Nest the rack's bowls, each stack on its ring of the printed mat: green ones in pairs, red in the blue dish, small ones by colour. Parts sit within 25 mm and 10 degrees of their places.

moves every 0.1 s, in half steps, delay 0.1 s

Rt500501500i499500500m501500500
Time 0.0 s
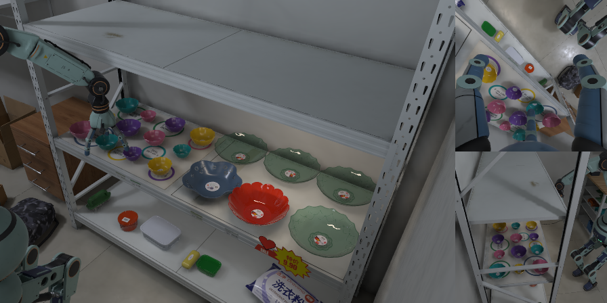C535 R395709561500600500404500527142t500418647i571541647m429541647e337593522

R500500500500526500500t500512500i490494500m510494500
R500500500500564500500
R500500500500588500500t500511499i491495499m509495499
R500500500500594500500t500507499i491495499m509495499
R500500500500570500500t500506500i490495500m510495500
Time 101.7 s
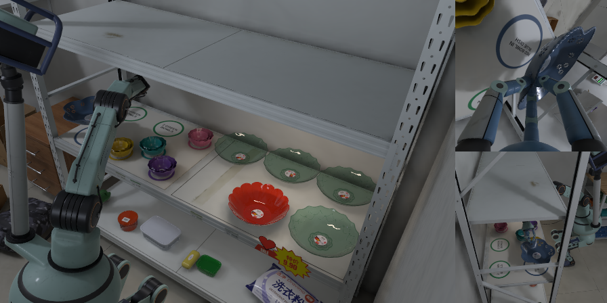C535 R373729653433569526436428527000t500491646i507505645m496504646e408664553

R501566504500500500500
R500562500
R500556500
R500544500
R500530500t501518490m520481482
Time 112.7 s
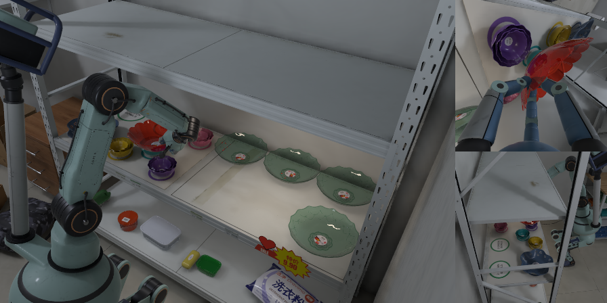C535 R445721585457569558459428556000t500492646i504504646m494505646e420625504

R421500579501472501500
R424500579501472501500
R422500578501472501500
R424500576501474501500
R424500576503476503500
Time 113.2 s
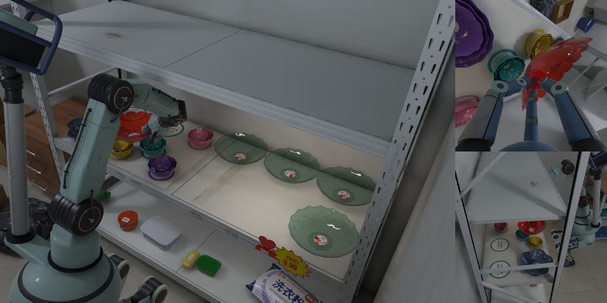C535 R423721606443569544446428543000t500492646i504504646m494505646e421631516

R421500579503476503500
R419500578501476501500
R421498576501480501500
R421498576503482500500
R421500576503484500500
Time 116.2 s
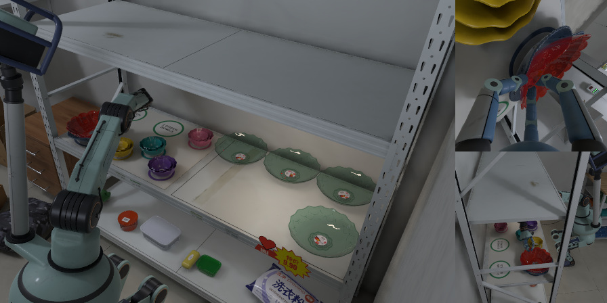C535 R373745654431570519433429519016t500484646i514508647m486508646e408677558

R501502499t500490501i506503500m494503500
R509500497499502499500t500488501i506503500m495503500
R516498493t500488501
R520494492500500497500t500497500
R521492493t500503500
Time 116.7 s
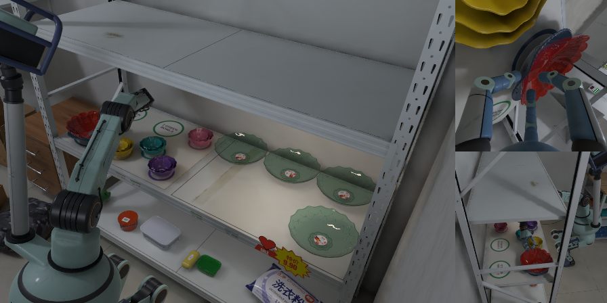C535 R376745652432571520432429520034t500471647i521512647m480512647e409675557

R521490493
R524484493t500503500
R534468489499502501500
R547460480500506503500t500501500
R564472466501512504500
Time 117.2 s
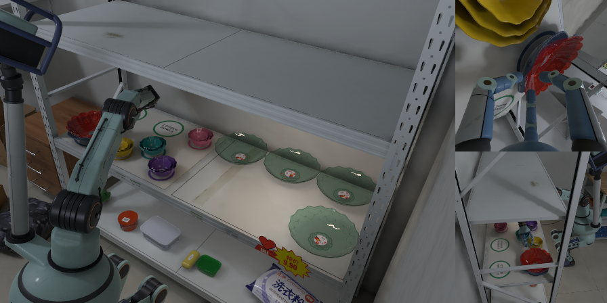C535 R385738649432570521433429521032t500476647i521512647m479512647e414669554

R577490456503518506500
R586498453503524506500
R593500455500526503500
R596500455500524500500
R594502456500524500500
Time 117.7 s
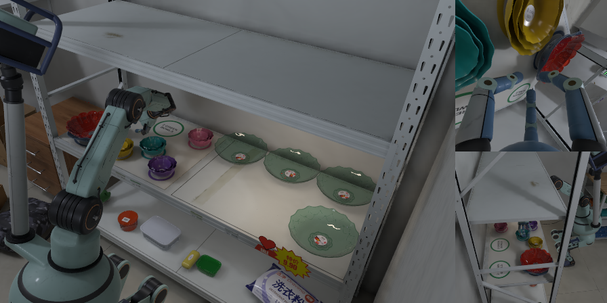C535 R409737638436567537442426533032t500476647i521512647m479512647e424654542

R596502455500526500500
R594502456500524500500
R593500458501524501500
R593500458501524501500
R594500456500524500500
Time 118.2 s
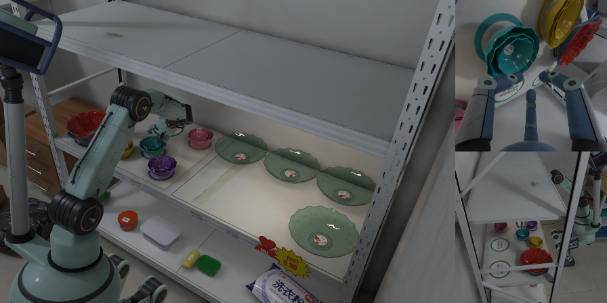C535 R435737626446566552452425545032t500476647i521512647m479512647e431647532

R594502456500526500500
R594500456500526500500
R593500458500524500500
R594502456501526501500
R591502456501526501500
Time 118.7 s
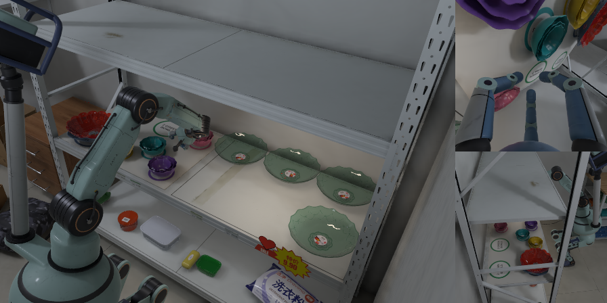C535 R462737614459565564465424555032t500476647i521512647m479512647e438645524

R591500459500524500500
R594500456500526500500
R593500458503526500500
R594502456503526500500
R594502456500526500500
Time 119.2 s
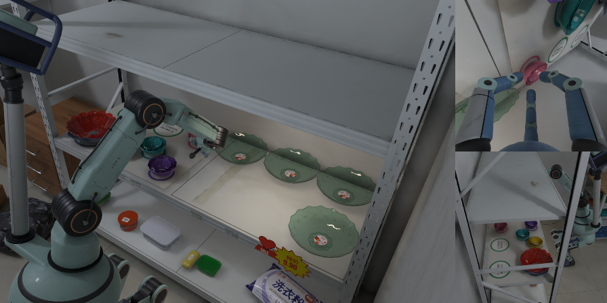C535 R488737603475564573480423560032t500476647i521512647m479512647e445646518

R593500458501526499500
R591500459501526499500
R593502458503526500500
R593502458503526500500
R590500458501524499500
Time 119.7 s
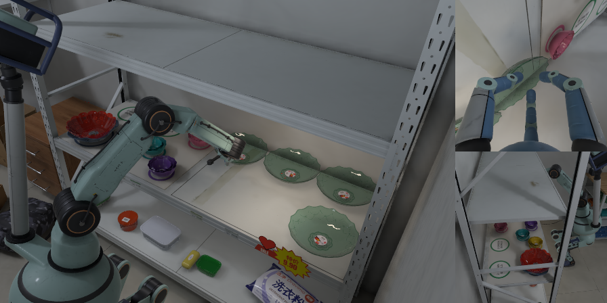C535 R515737591494562578495422562032t500476647i521512647m479512647e453649513

R571500467501520499500
R553500477500516500500
R527500488
hold
R500500500
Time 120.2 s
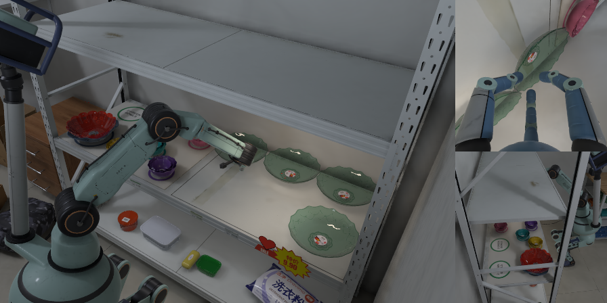C535 R527737586502562578502422562032t500476647i521512647m479512647e457651511

hold
R500502503
R500518506500502500500
R501536507
R503542511
R503540514
